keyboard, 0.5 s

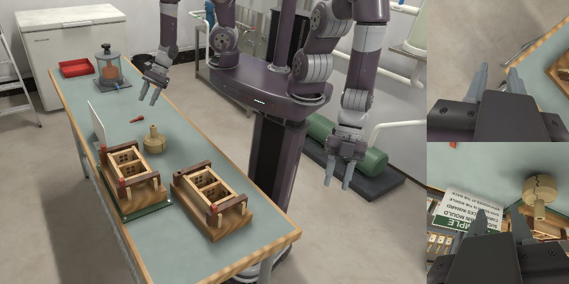R -252 628 1164, -39 83 -40, 90 24 -37, 40. L 345 564 621, -15 89 -44, -95 0 32, 34. Base. Camera 782, 2 58 81, 100 -3 0

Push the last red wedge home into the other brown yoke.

R> a23 f62 w91 k9 e22 l7
